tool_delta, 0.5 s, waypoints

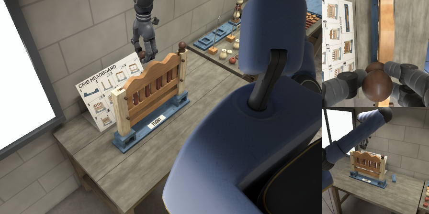R -73 709 960, -5 100 -3, 68 1 -74, 21, tips 0 -22 176, 15 21 178, -15 22 177. Base. Camera 1889, 1 74 68, 100 -1 0

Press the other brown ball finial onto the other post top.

R354523519503498569485t500525489i500478492m500481493 B500500500
